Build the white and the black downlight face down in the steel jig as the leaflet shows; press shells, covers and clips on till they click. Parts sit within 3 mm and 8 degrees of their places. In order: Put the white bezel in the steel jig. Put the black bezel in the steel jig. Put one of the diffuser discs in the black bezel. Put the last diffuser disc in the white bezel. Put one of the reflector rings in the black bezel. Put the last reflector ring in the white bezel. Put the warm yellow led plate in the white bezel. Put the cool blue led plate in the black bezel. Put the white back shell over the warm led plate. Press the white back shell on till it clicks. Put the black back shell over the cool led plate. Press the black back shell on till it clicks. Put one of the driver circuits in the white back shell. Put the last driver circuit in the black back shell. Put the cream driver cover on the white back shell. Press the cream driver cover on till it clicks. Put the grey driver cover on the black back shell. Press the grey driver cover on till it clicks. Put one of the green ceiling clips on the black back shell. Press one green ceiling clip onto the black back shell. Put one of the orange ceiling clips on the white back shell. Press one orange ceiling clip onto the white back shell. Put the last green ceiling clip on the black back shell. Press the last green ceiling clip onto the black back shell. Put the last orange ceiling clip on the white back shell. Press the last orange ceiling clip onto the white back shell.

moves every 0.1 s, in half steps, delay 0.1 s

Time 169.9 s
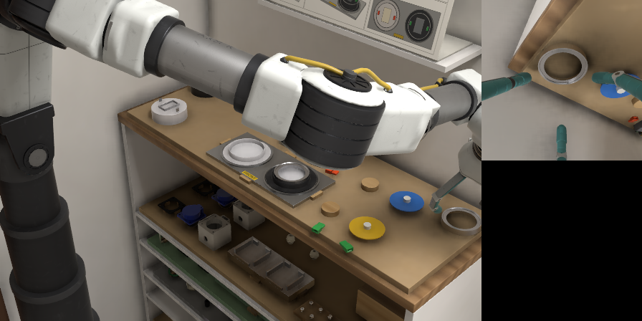C534 R599694504508585552421473556095t500446699i547527700m453527699e519600419

hold
hold
R496508500
R495520498
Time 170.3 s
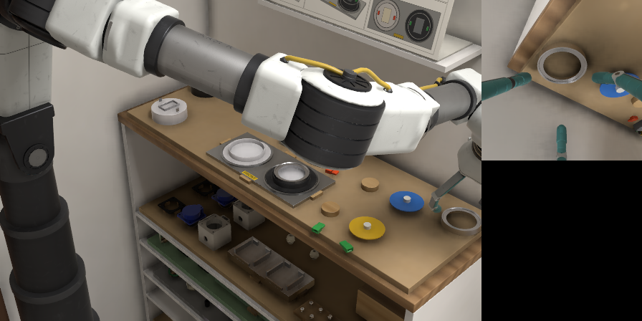C534 R599694504508585552421473556095t500446699i547527700m453527699e519600419

R495526498
R496522500
R496516500
R496510500
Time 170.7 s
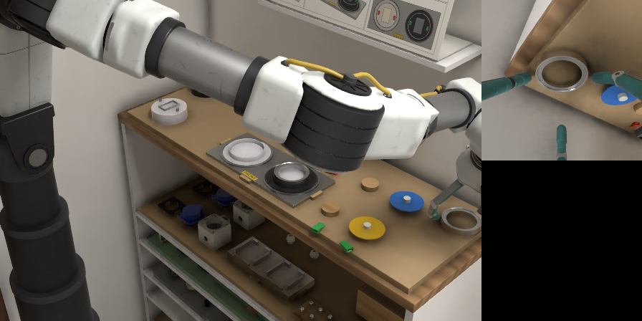C534 R599699504508585552421473555095t500446699i547527700m453527699e519602420

hold
hold
hold
Rt500506500i495497500m505497500
Rt500511500i491494500m510495500
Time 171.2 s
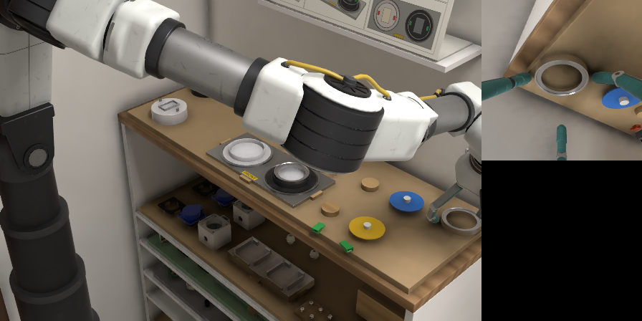C534 R599700504508585552421473556095t500446699i547527700m453527699e519602420

Rt500504500i495497500m505497500
Rt500507499i491495499m509495499
Ri491494498m507496499
Rt500509499i491493498m508495499
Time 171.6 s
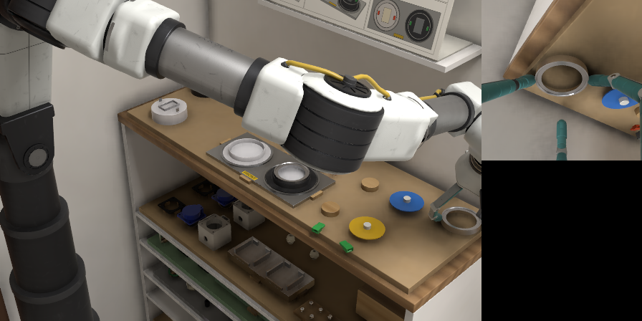C534 R599700504508585552421473556077t500453699i540525700m463521699e519602420

Rt500509500i492491499m506497500
hold
Ri493490500m502499500
Ri493489499
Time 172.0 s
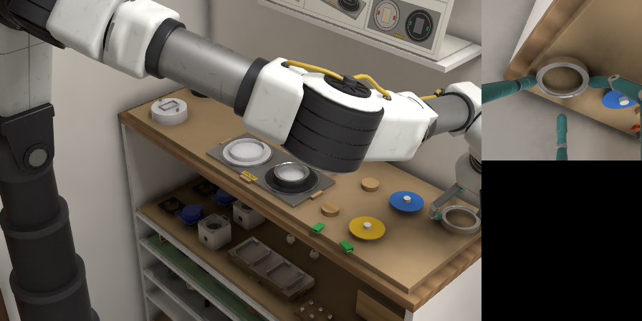C534 R599700504508585552421473556071t500455699i539526699m471517699e519602420

hold
hold
R495468502
R487440506
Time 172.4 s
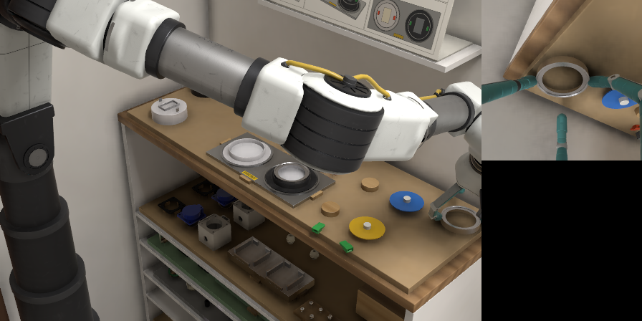C534 R599700504508585552421473556071t500455699i539525700m471517698e519602420

R460428524499494498500
R427440544500490500500
R403464561500484500500
R391482569500484500500
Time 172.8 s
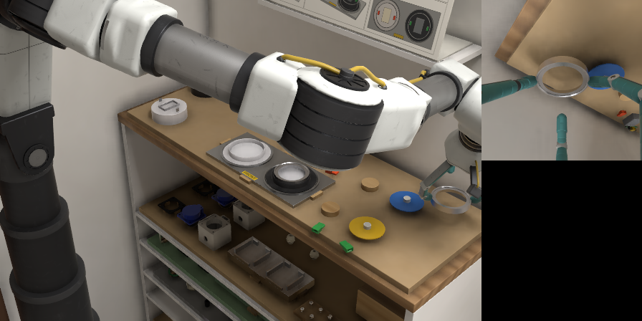C534 R591689508507585552419474553071t500455699i539525700m471517698e518598416

R385494571500482500500e496494491
R383498572500482500500e498496496
R384496574500482500500i493488499
R382498575500482500500
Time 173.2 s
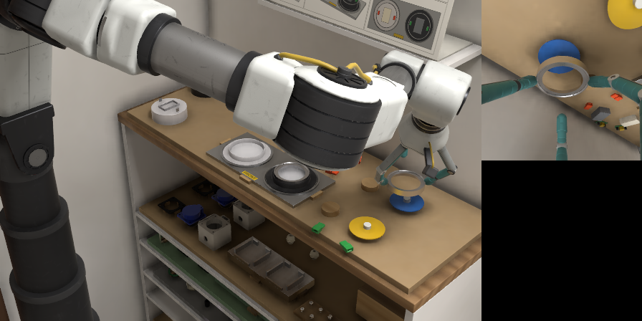C534 R572689520502585552414474544071t500455699i539525700m471517698e517596413

R382498575500482500500
R383498572501482502500
R383498572501482502500
R383498572500482500500
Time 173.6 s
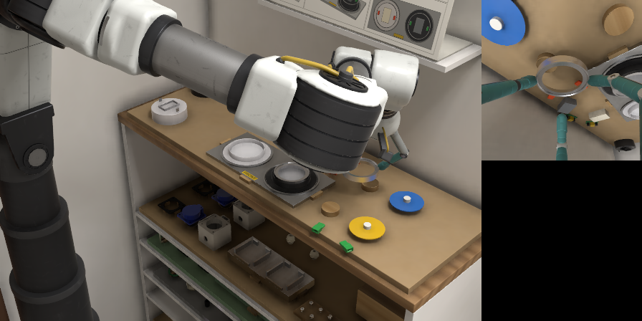C534 R552688533496585552410474535071t500455699i540524700m471517698e517599415

R384498574500482500500
R384498574500482500500e512528536
R384498574500484500500e513530544
R384498574502484499500e512532547
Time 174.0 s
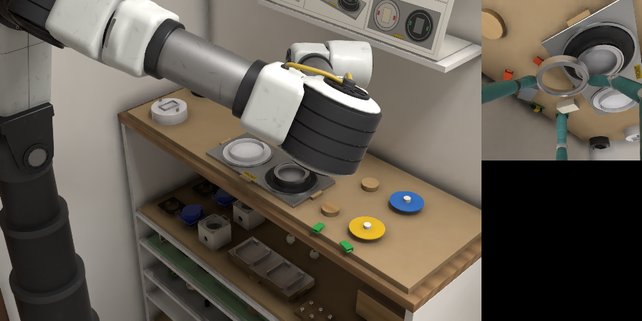C534 R532689545491585551407474525071t500455699i540524700m471517698e519604420

R383498572502482499500
R383498572502482499500
R387498570500484500500
R394500567500484500500
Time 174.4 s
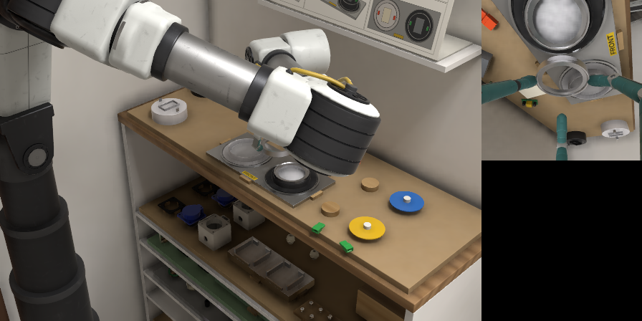C534 R511689558486585551404475515071t500455699i540524700m471517698e521610430

R418508552500488500500
R445518534500492500500
R470516516
hold
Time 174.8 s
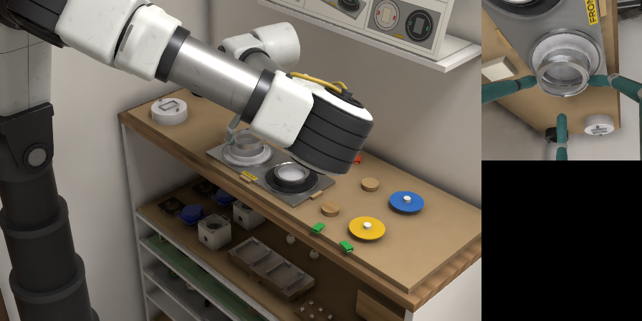C534 R498691566482585549404475509071t500455699i540524700m471517698e521617440

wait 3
R498498501
R498500501
R500500500
hold
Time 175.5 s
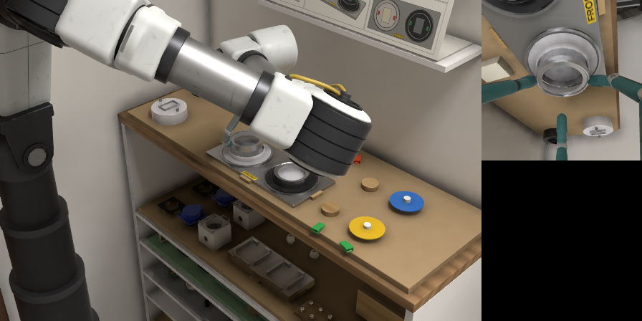C534 R498692567482585549404475509071t500455699i540524700m471517698e521618441

R498498501499500498500
R498498501
hold
hold
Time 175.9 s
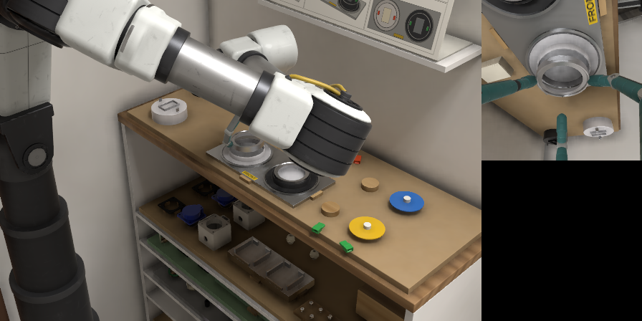C534 R498692567483585549404475509071t500455699i540524700m471517698e521619441

R495510502501500502500
R493520503
R493522503
R496514502501500502500
hold
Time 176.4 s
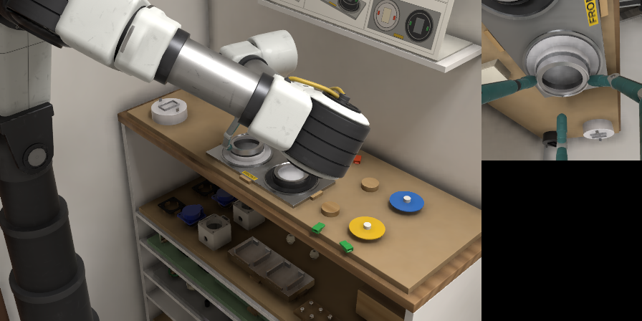C534 R497695567482585549404474509071t500455699i540524700m471517698e521620441

Rt500506499i494492499
Rt500502500i498497500
Rt500499500i501500500
Rt500499500i501500500m499501500
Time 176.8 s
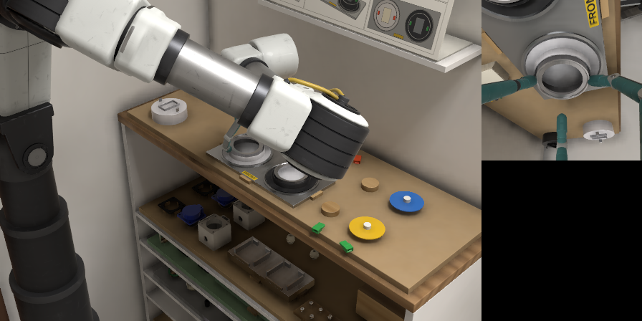C534 R497695567481585550404473509072t500454699i540524700m471517698e520620441

Rt500498500i502501500m498501500
Rt500498500i502501500m497502500
Rt500494500i505502500m493504500
R496498500t500494500i505502500m487507501
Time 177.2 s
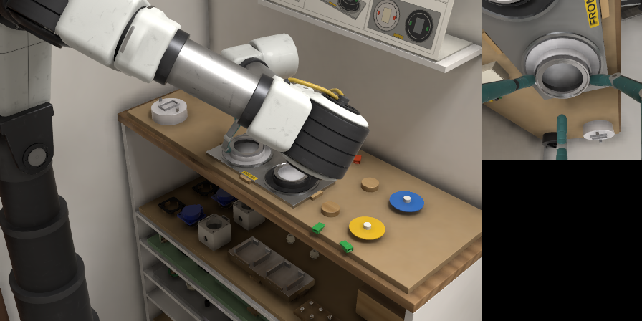C534 R497695567481585550404474509076t500452699i543526700m469518698e520620441

Rt500497500i503501500m488507501
Ri500499500
Rt500501500i499499500m497502500
hold
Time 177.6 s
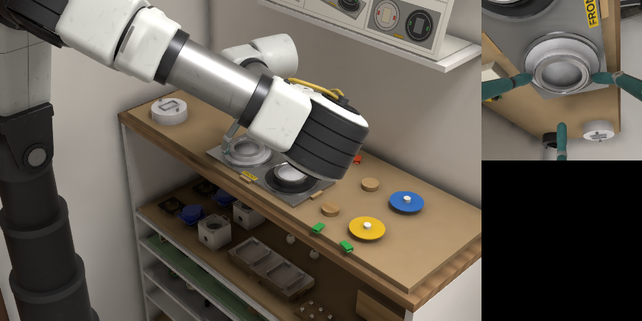C534 R497695567481585550404474509092t500447699i546527700m456526699e520620441

hold
R495484489
R493472475
R492474453
R489486437
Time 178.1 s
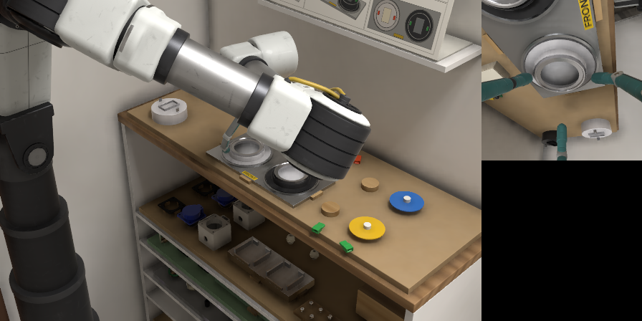C534 R497693565481585550404474509092t500447699i546527700m455526699e520619439

R489498441
R490504458
R493512479
R496516491
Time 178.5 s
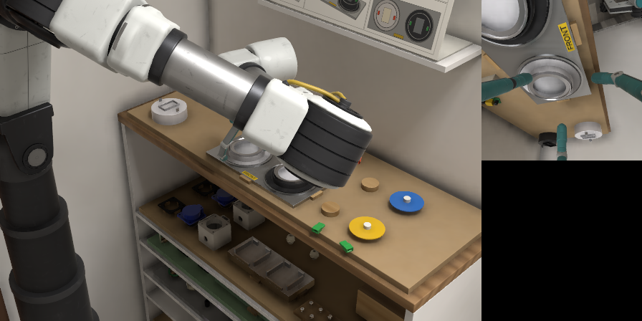C534 R496693555481585550404474509092t500447699i546527700m455526699e519615430

R497514497
hold
R493500503
R492498506
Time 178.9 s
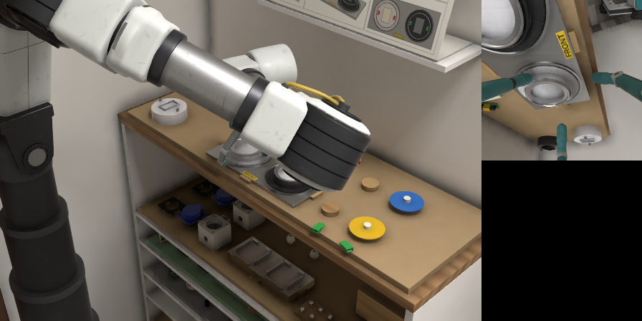C534 R496695555481585550404474509092t500447699i546527700m455526699e518616429

R489498509
R489498509
R487498510
R489498509
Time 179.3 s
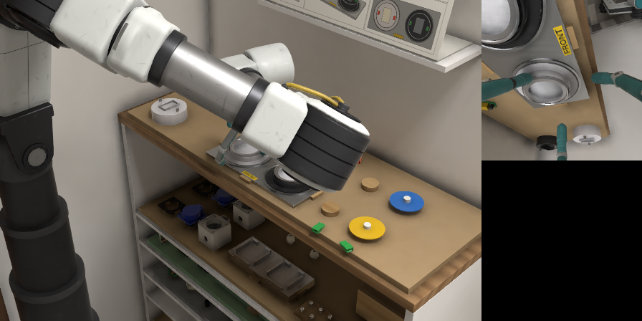C534 R494695556481585550404474509092t500447699i546527700m455526699e519617431

R490498507
R495496502
R499494498
R500490496
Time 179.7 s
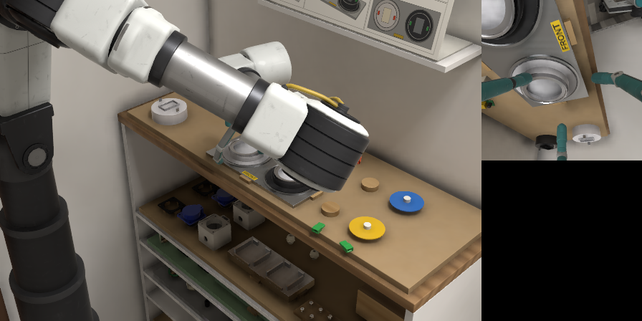C534 R493695557481585550404474509092t500447699i546527700m455526699e519618432

hold
R499494498
hold
hold
Rt500498501i501501500m498501501
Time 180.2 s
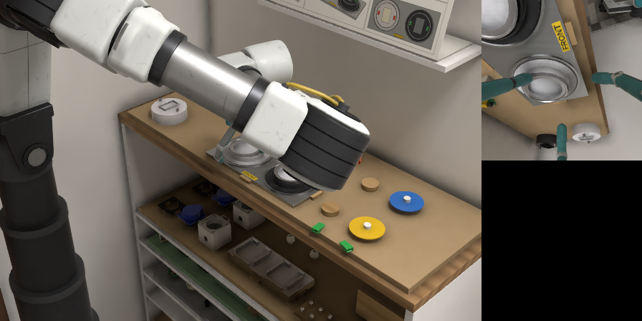C534 R494694556481585550404474509092t500447699i546527700m455526699e519617431

Rt500487502i510506502m488507502
Rt500472502i524514502m475514502
Rt500466500i532518500m468518500
Rt500471498i526515498m475515498
Ri514508497
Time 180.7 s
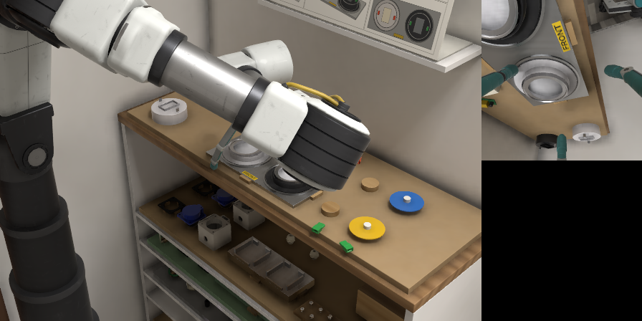C534 R494694556481585550404474509149t500419702i570540702m430540702e519617431

hold
hold
hold
R504476494497498499500
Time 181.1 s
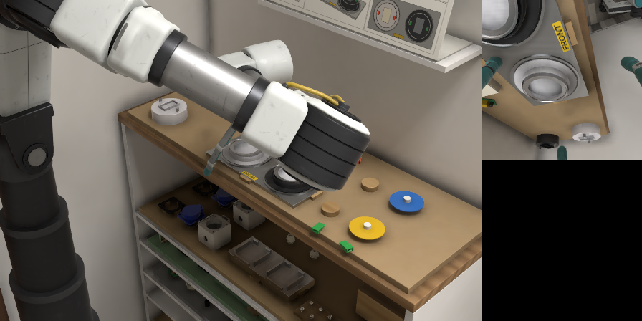C534 R494694556481585550404474509175t500403700i584548699m417548700e519617431

R511456486497498497500
R523454474494494496500
R532470464491492495500t500503499i497498500m502498499
R539484456489490494500t500509499i492495500m507496499
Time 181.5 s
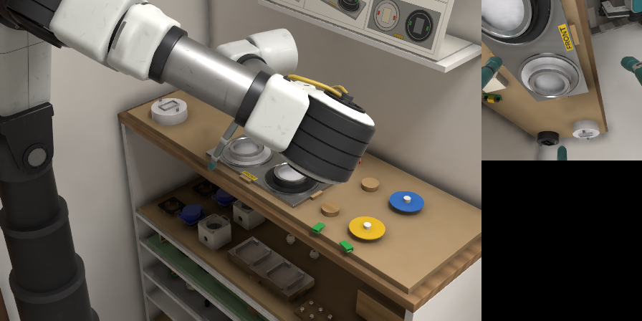C534 R497688553482586547403475507175t500403700i584548699m417548700e520613430

R543492454488490492500t500512500i489494500m510494500
R542494453488490492500t500513500i490494500m510494500
R542496453488490492500t500513500i490494500m511494500
R542496453488490492500t500512500i490494500m510494500
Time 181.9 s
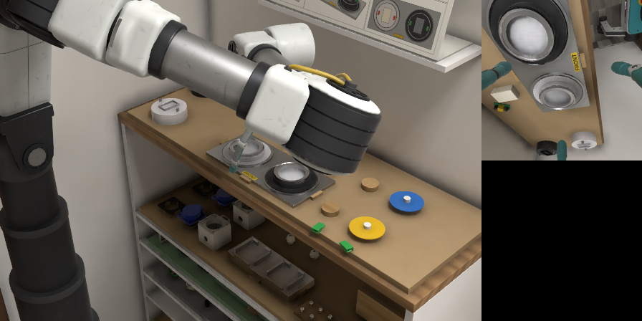C534 R505687545483590540402480503150t500419699i571541700m430541700e520607426

R543496454489490494500t500512500i490494500m510494500e501464478
R545496454490490492500t500513500i490494500m510494500e499466478
R545496454490490492500t500512500i490494500m510494500e497472479
R542498453488490492500t500512500i490494500m510494500
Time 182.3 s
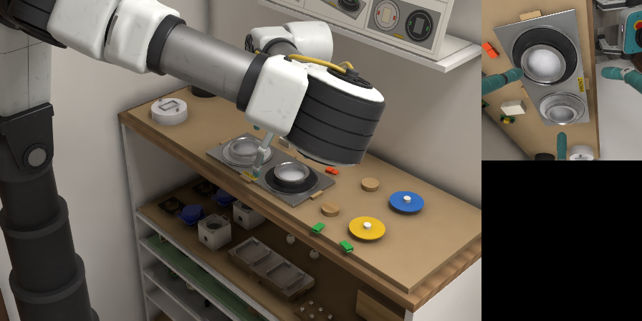C534 R513687536485593534401484498118t500436699i557533700m443533699e520602423

R542496453488490492500t500512500i489494500m511494500
R543496454489490494500t500512500i489494500m510494500
R543496454488490492500t500512500i489494500m510494500
R540496453488490492500t500512489i490494495m510494495
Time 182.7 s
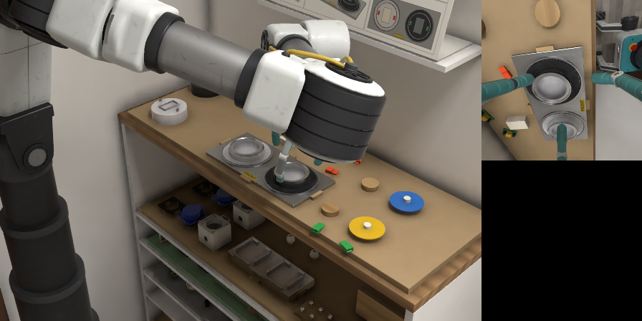C534 R521687528486595526401488493087t500452699i544525699m456526699e520599420

R542496453488490492500t500512479i490494485m510494487
R542496453488490492500t500512471i490494475m510494477
R543496454488490492500t500511480i490494475m510494474
R543498454488490492500t500511490i491495484m509495482
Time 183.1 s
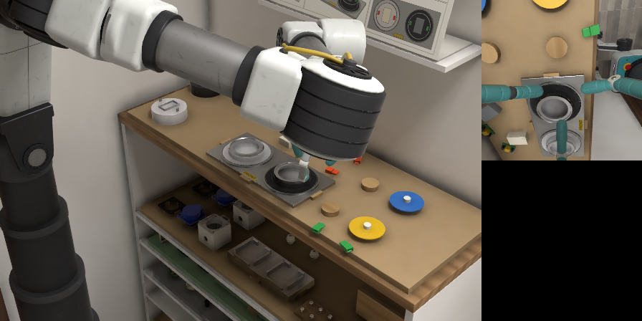C534 R529687519489598519401492488051t500469673i528516679m471517680e519597417

R542498453488490492500t500510498i492495493m508495492
R542498453490490493500t500506499i494497498m506497498
R542496453490490492500t500504500i495497500m505497500
R542496453490490492500t500501500i499500500m501500500
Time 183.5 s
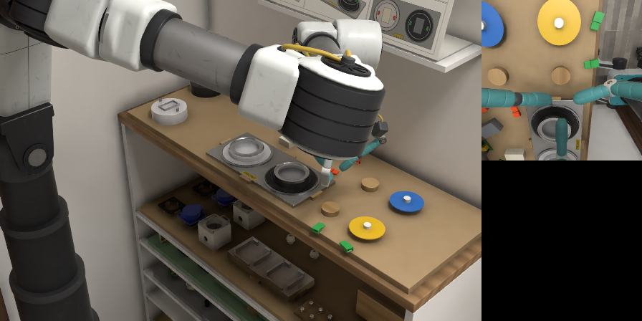C534 R538687510493599512402495482029t500480667i519511667m481511667e518595416

R541496455488490492500t500506497i495497497m505497497
R543502454488490492500t500501500i499499500m502499500
R541508455488490492500t500503499i496498499m504497499
R538522457490490493500t500497502i501501502m499500502
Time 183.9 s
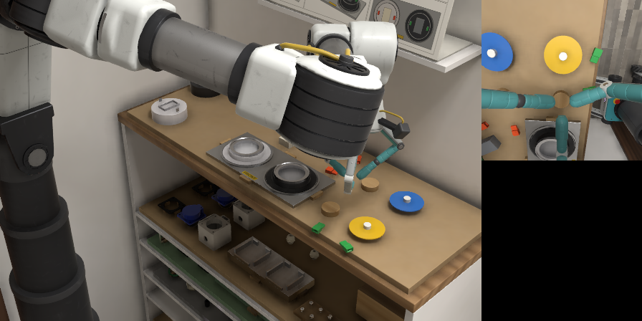C534 R546688502496600505403498477021t500484666i515509667m485509666e518594414

R532534464491492495500
R523548472494494496500
R514556483496496495500
R507556490
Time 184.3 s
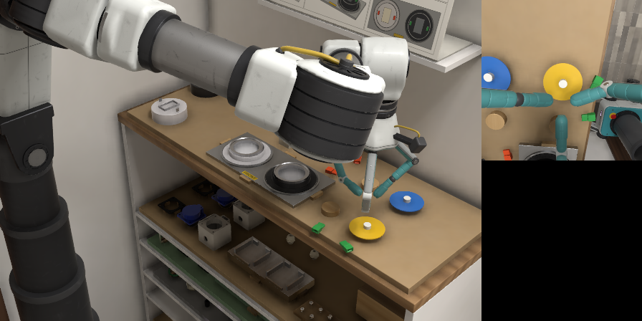C534 R552695495499600500404499472023t500482668i516509668m484509668e517595414

R500550496e506510513
R497534499e504506509
hold
hold
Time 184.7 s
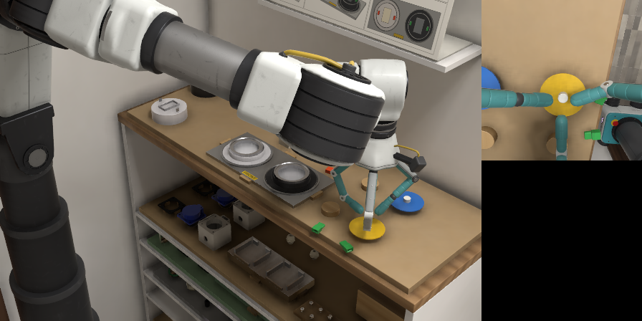C534 R553703495500600500404500472024t500482668i516509668m484509668e518597416

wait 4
R496496500
hold
R496496500
hold
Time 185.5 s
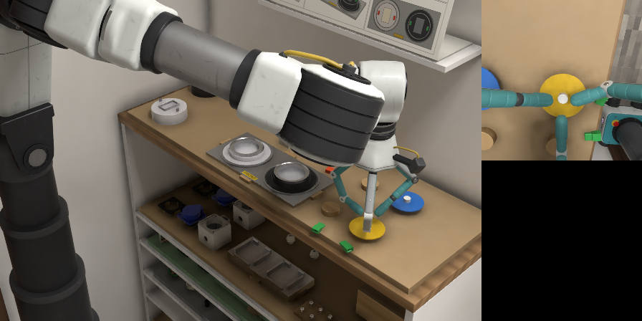C534 R553703494500600500404500472024t500482668i516509668m484509668e518597416

hold
R497516499
R497530497
R495532498
R497518499
